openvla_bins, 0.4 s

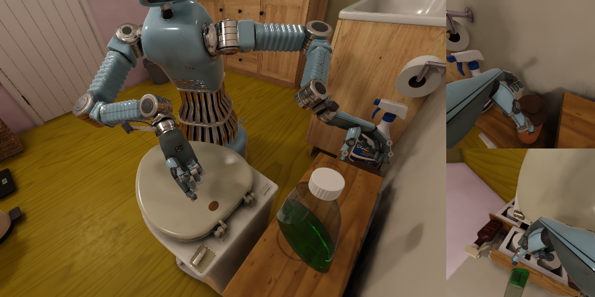R -81 92 482, 47 34 -81, 21 85 48, 16, tips 17 61 127, 16 117 128, 6 70 81, -9 63 71, -21 61 63. L 416 29 592, -2 100 7, -100 -1 -4, 107, tips 17 -27 126, 25 -151 128, 7 -150 128, -11 -151 122, -27 -151 107. Camera 550, -7 -73 -68

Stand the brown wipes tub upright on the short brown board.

128 128 128 128 128 128 35 128 128 128 128 128 128 128 128 128 128 128 128 128 128 128 127 154 132 128 128 128 253 128 128 128 128 128 128 128 128 128 128 128 128 128 128 128
